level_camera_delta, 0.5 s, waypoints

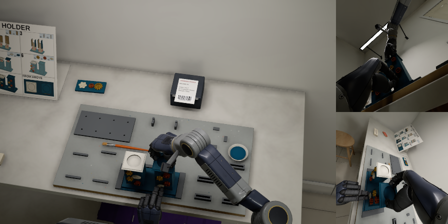R -40 1436 839, 0 100 1, -76 0 65, 41, tips 14 19 124, 24 75 125, 6 76 125, -10 40 66, -21 39 59. L -57 1563 794, 19 -2 98, 2 100 2, 0, tips 14 -40 124, 23 -49 125, 7 -53 125, -10 -41 59, -21 -41 53. Base. Camera 1621, -1 81 58, 100 2 0

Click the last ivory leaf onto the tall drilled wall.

R502509500499500500503t504497501i500501501m500500501r500500500l500500500 L500503500499500501500t502494498i500502499m500505497r500499501l500501501 B500500500
